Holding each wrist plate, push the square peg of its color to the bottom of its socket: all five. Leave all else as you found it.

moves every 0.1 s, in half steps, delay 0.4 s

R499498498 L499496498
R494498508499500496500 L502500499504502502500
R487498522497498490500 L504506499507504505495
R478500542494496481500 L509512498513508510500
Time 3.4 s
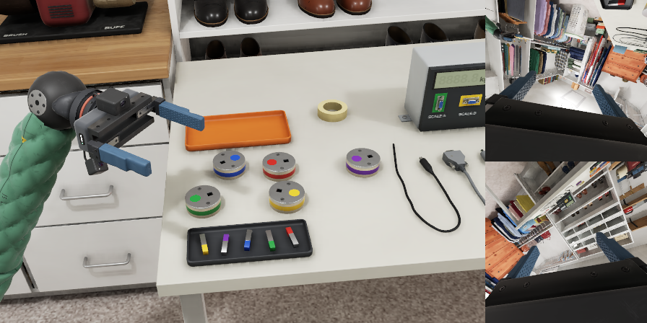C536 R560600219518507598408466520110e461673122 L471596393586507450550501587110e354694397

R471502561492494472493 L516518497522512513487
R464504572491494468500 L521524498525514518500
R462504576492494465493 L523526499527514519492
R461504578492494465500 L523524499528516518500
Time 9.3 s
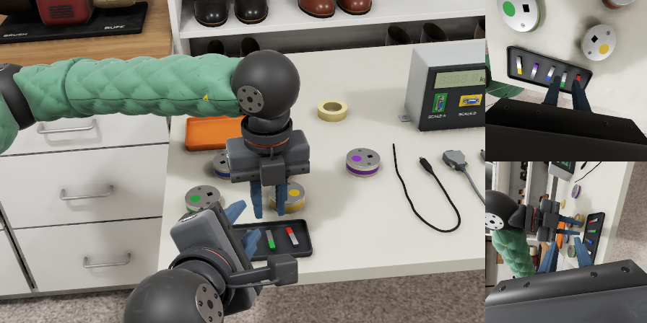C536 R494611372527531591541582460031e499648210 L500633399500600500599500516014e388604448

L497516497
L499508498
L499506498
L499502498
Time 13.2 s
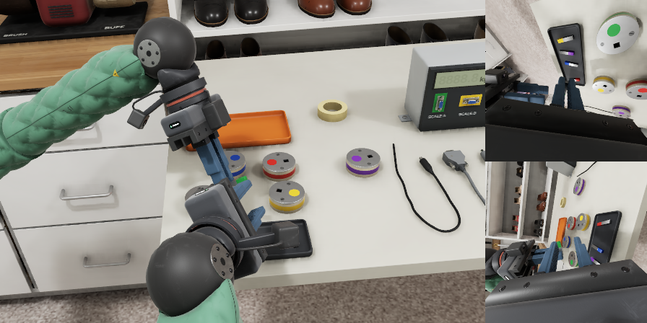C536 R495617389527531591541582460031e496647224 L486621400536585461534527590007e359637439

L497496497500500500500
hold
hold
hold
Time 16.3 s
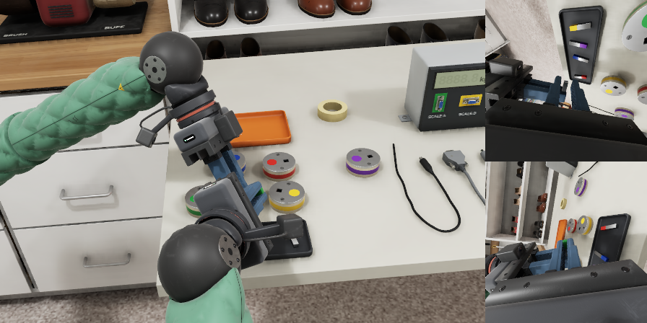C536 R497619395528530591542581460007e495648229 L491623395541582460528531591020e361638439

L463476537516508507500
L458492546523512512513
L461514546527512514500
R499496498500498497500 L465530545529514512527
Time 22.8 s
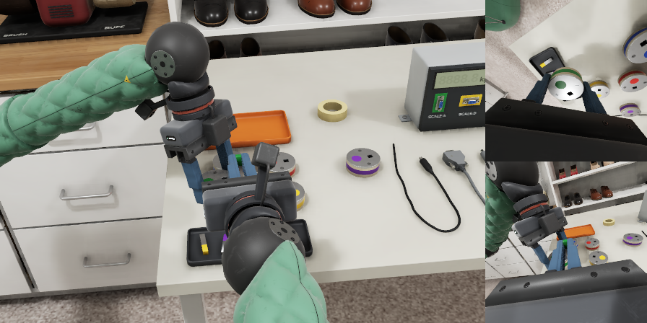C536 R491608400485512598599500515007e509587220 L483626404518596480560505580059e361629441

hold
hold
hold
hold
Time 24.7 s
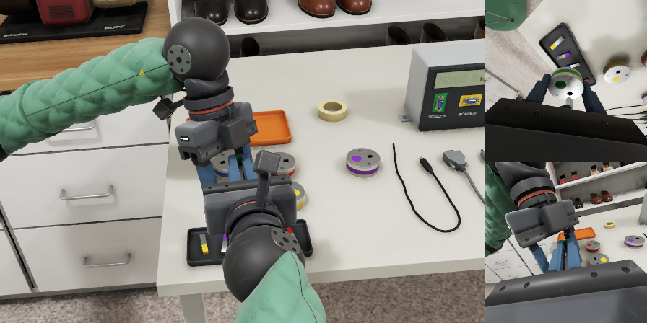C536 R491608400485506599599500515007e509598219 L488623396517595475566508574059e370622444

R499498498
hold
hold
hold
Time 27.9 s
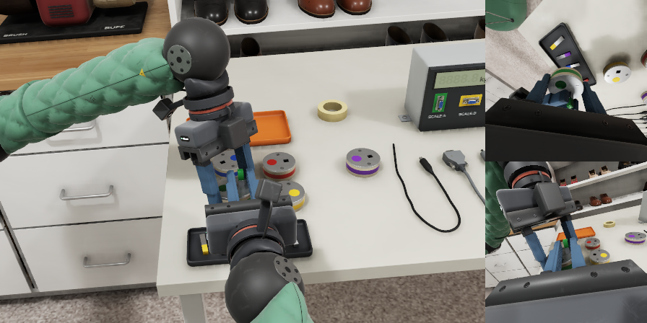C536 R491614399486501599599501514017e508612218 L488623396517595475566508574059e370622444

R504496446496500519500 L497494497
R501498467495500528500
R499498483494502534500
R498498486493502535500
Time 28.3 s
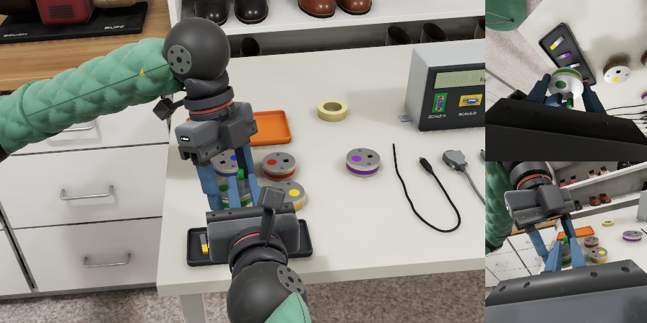C536 R492614394486501599599502514017e509612213 L488623396517595475566508574059e370622444

R500500484491502536500 L499496498
R501502486491502536500
R498504491494502536534e500502503
R497504497494502536500e498510507
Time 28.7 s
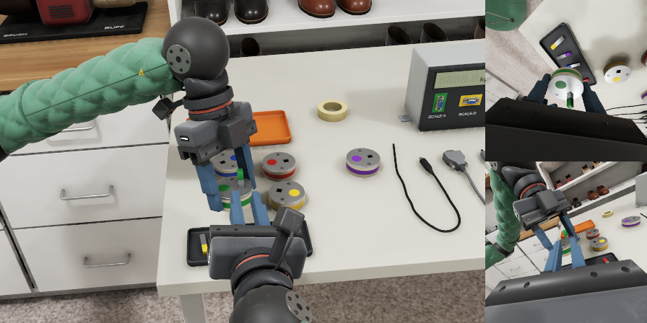C536 R493614386487502599597522512017e510611206 L488623396517595475566508574059e369622444

R497506503493502535540
R497504505493502535540
R495504507491502536529
R495500510491502536500
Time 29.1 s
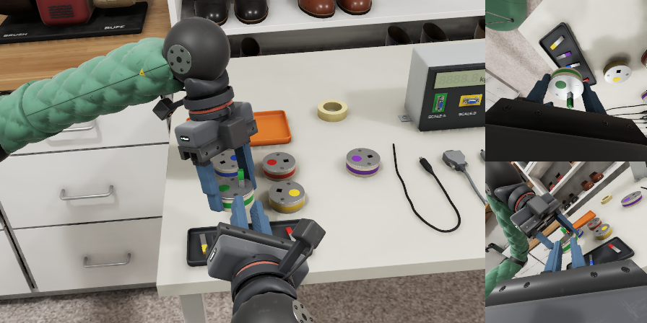C536 R493614384487505599589545509017e510611203 L488623396517595475566508574059e370622444

R495498510494502536500
R495498510494504536500
R495500510493504535500
R495498510493502535500
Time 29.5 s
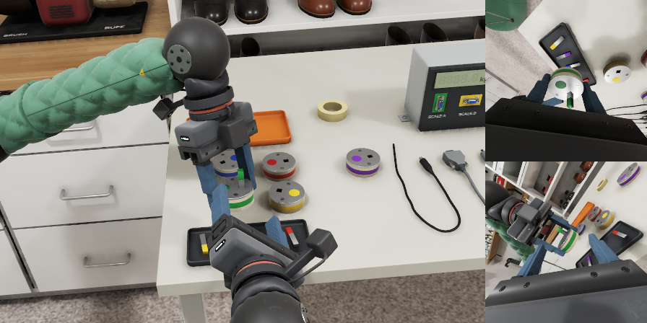C536 R493616385487507599570571504084e510613204 L488623396517595475566508574059e370622444

R492498509493502535500
R492498509493502535500e501478520
R493498511493502535500e501476523
R495496512494502534500e498490523
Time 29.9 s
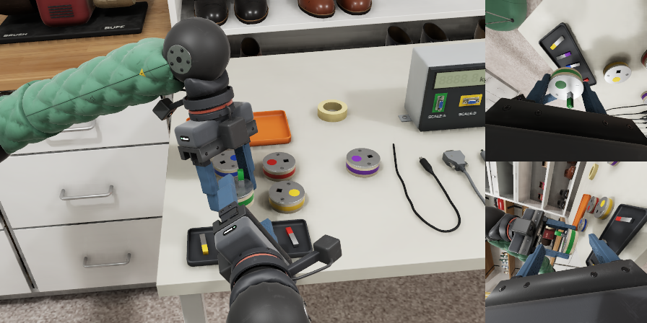C536 R493617387488509599548588498084e509617207 L488623396517595475566508574059e370622444

R492500512495502531500e497498524
R492498512494502526500e497500524
R490498519497502518500
R489500530499500508500
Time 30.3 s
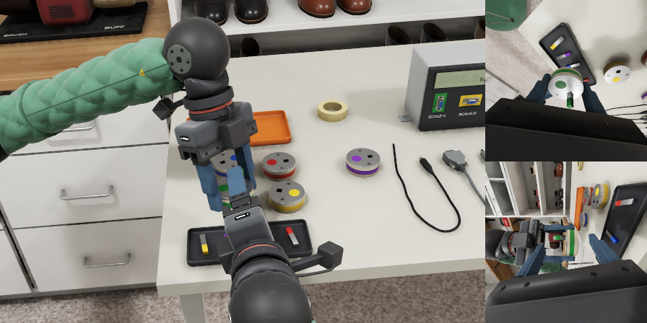C536 R493617390486511598522597492084e509616210 L488623396517595475566508574059e370622444

R490500532
R491498523
R491500511
hold
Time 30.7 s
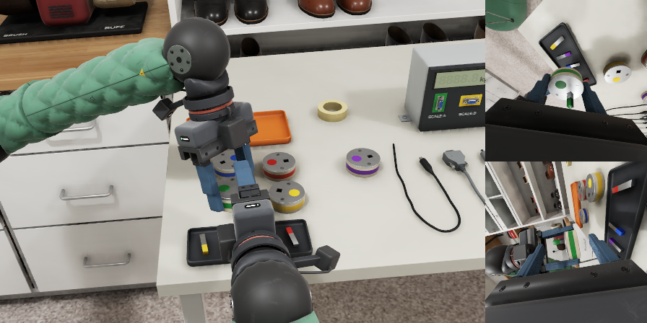C536 R492618394485512598502599488084e508618214 L488623396517595475566508574059e370622444

R496496498
hold
R493496498500500500460
R493496498500500500460
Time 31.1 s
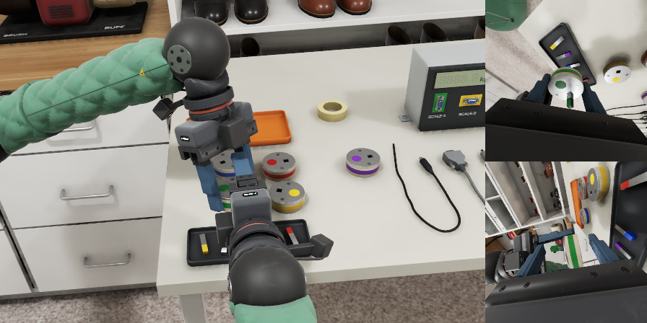C536 R491618400485512598501599488084e507617219 L488623396517595475566508574059e370622444

R495496497500500500460
R495496497500502500460
R495496497500502500460e496508508
R493498498500500500460e498502510
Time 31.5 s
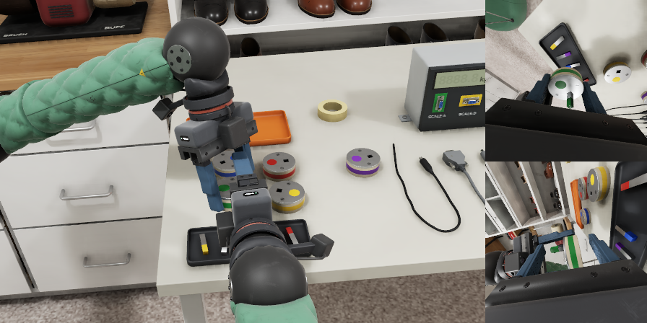C536 R491618400485512598501599488084e507617220 L488623396517595475566508574059e370622444

R493496498500500500460e499494508
R493496498499500498460e499494508
R493496498499500498460e499494508
R493496498500500500460e499494508
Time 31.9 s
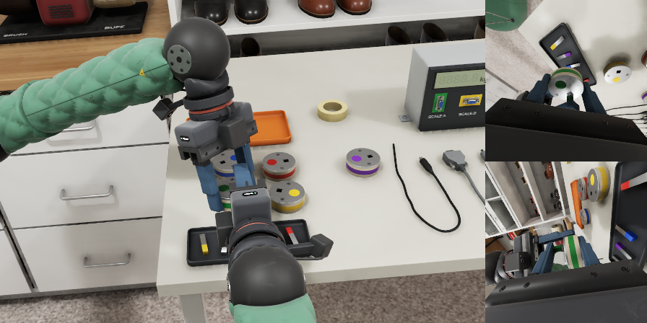C536 R491618400485512598501599488044e507618220 L488623396517595475566508574059e370622444

Re499494508
hold
hold
hold
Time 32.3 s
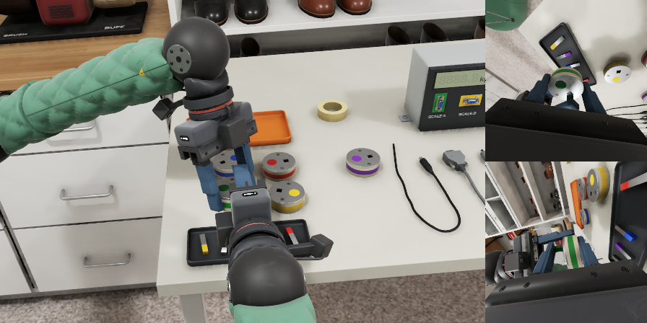C536 R491618400485512598502599488043e507618220 L488623396517595474566508574059e369622444

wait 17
Re498498510
hold
hold
hold
hold
hold
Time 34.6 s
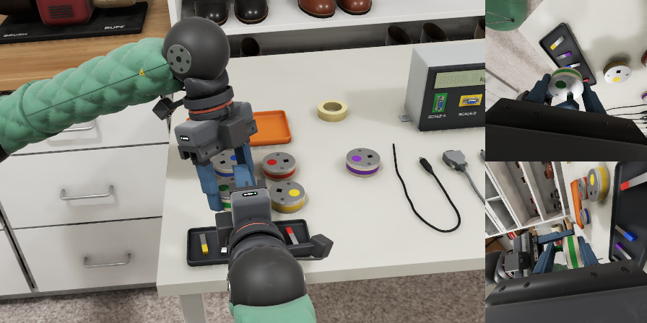C536 R491618400485512598501599488043e507618220 L488623396517595474566508574059e370622444

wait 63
R495496497500500500519
hold
hold
hold
R496496493
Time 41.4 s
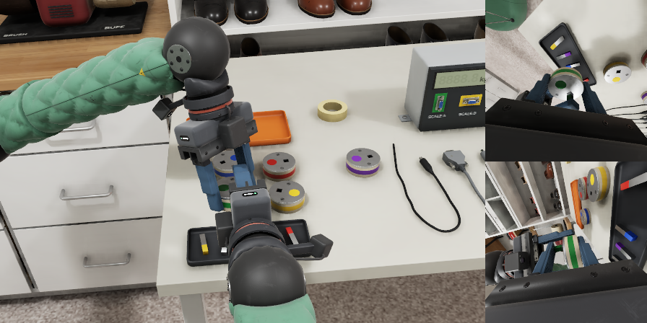C536 R491618400485512598501599488043e507618220 L488623396517595474566508574059e369622444

R498494479
R500492460499500498500
R504490439499500496500
R505488435498502488500
R507488447496504477500
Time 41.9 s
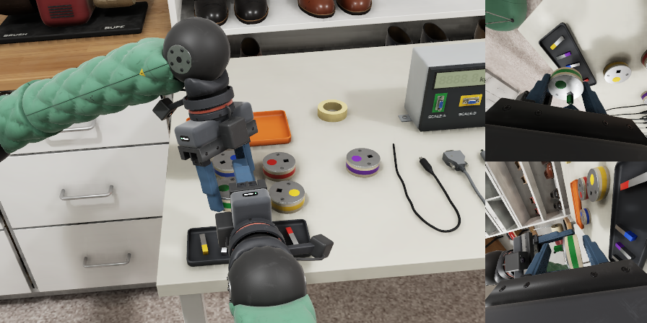C536 R491618399485512598501599488062e507617219 L488623396517595475566508574059e370621444

R509488461495504470497 L495498504502500499500
R512488471494504465500 L489502515502498499500
R515488477494504465493 L478508529503492500500
R513486478494504465500 L465516548507486502500
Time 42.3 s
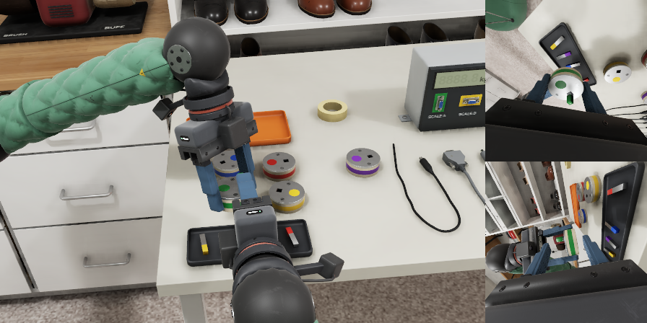C536 R493617388487513598506599487062e508618208 L488623396517595475566508574059e370621444

R516486479494506465493 L454524560510480502500
R519486479494506465500 L454526563511476504500
R517484480496504467493 L458528556511476504500e455526483
R520484480496504467500 L466534547510480502500e460522484
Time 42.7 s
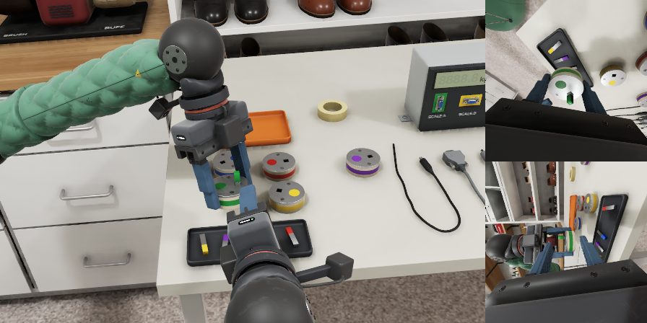C536 R496615381494520598529594483052e509616202 L486624399518595476564507576059e366625443

R519484482495504470493 L476538533507486502500e466518487
R519484482495504473500 L484540519504490502500
R516484484496504480500 L492536506503494500500
R512488487497502487500 L497530500
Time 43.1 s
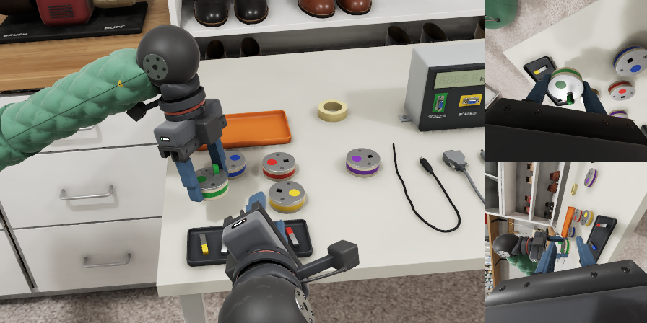C536 R501612377503524597552583478038e510612199 L477631413519597486551502586059e356634439

R508492491499502493500 L499522498
L499512498
R497496497 L499506498
hold
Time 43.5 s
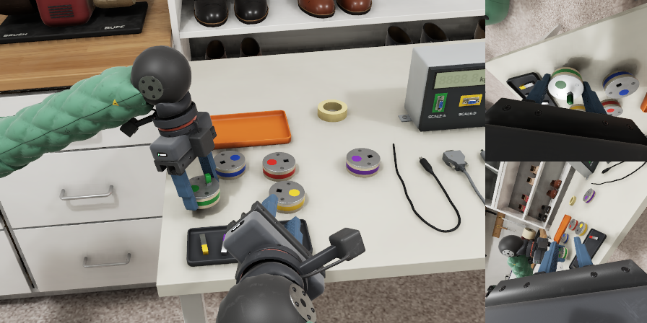C536 R505610373511526596566570473031e511607196 L473640418519598491543500590059e349638436

L496496498
hold
hold
R497498500497500503500 L499496498500500500519
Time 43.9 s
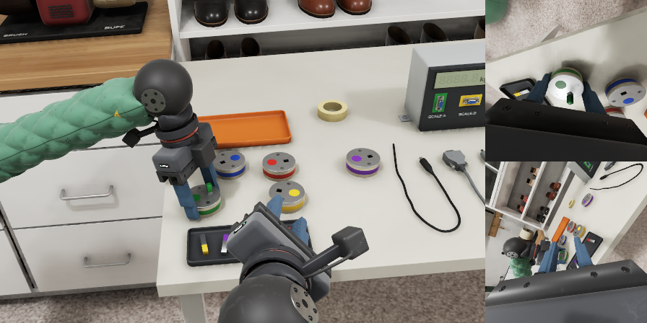C536 R507609372513526596568568472031e511607195 L473644418519598491543499590059e348639435

R496500501492500506500
R494500505488500513500
R492502506483502520500 L499494498
R491504508480502522500 L499482498
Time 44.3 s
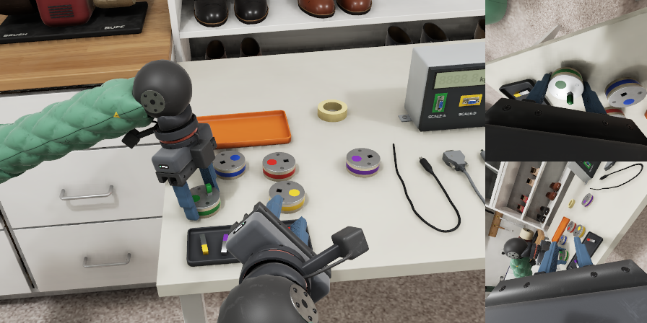C536 R507609372513526596568568472031e511607195 L473644418519598491543499590059e347639435

R491506508480502522500 L496466498
R491502505480502520500e496432532 L496446498501504502500
R491502502483502517500e495448528 L496432498504510502500
R496498501489500512500 L496438493504520502500e528468518
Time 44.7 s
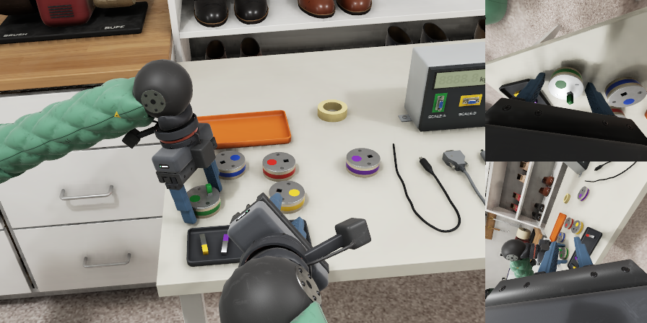C536 R506610374510536593561571466031e512596197 L473644418519598491543500590078e348639435

R496498501494500508500 L497454487504528505500
L499466480507532505500
L498476476507534505490
L500486472507532505500
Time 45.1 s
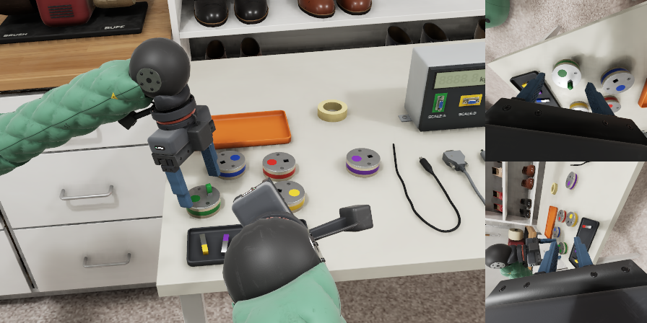C536 R504611375505550587549574455031e511582202 L473634418518598492547499588078e352636437

L500494472505532506481
L500500472505532506500
L500504472507534505490
L500506472507534505500
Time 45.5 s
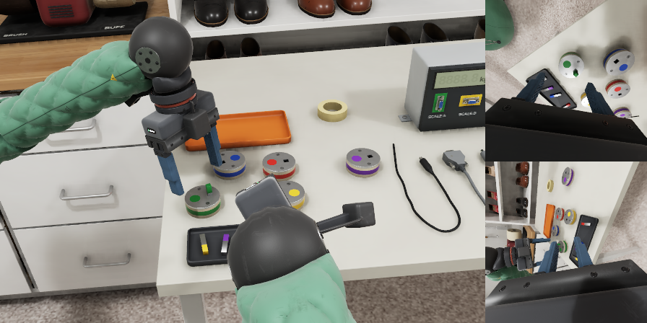C536 R504611376504552585546575452031e511580203 L473627414513599492566497575078e357631440

L501506470507532505490e513472510
L501506470507532505500
L500508469505530506491
R496498498 L501508470504526505500
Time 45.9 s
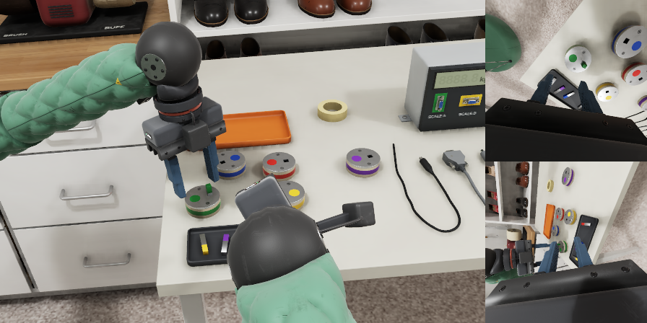C536 R504611376504552585547575452031e511580203 L473627408507600495583497556049e360627442

L501506473504522502500
L500504479503516500500
L500500484501510502500
L499498490
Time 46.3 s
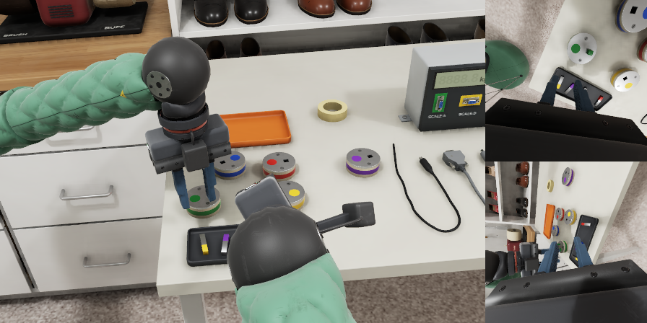C536 R504611376504552585547575452031e511580203 L474630402502600498594499534030e364622444

hold
hold
L497496497
hold
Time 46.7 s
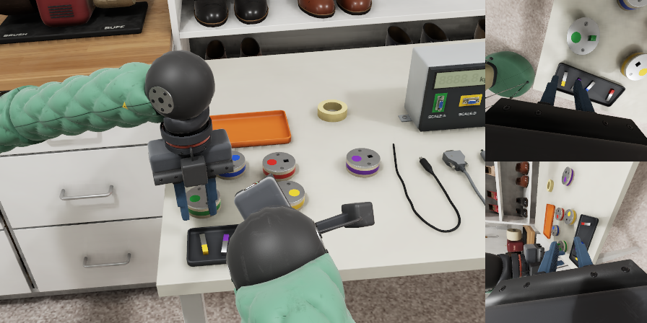C536 R504612376504552585547575452031e511580203 L474631398500600500598500522030e366620444

hold
L499496498
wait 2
L499510498500500500484
L499526498
L499536498
L499538498
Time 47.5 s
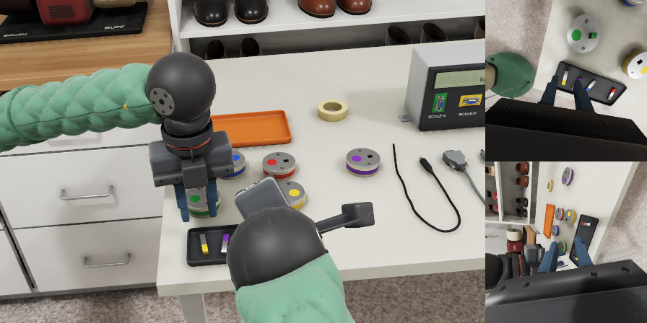C536 R504612376504552585547575452031e511580203 L474631397500600500598500522030e366619444

L499532498
L496526498e489500499
L496516498e494496500
L499510498e498496501
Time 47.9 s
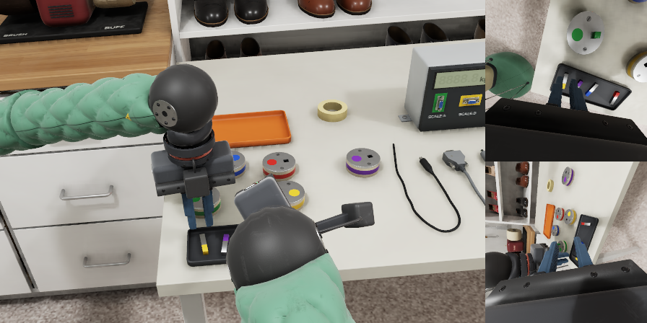C536 R504612376504552585547575452031e511580203 L474637397500600500598500522014e365621444

hold
R499496498
hold
L497496497500500500486
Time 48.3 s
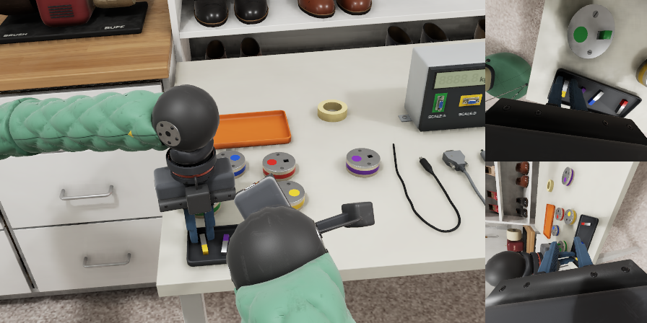C536 R504611376504552585547575452031e511580203 L474643397500600500598500522014e362622443

hold
L499496498
hold
hold
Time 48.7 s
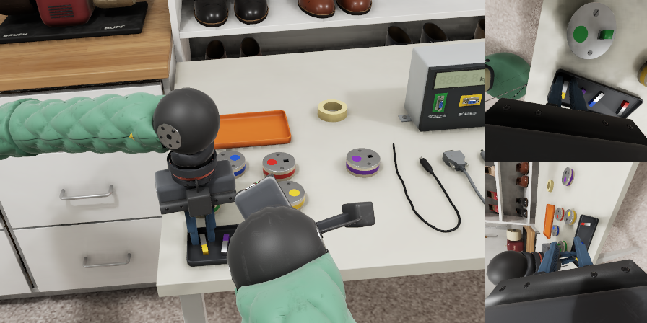C536 R504611376504552585547575452031e511580203 L474644397500600500598500522014e362622443

hold
L499482498
L499466498499498498500
L500460497493490498500
R497498500 L503464497487480500500
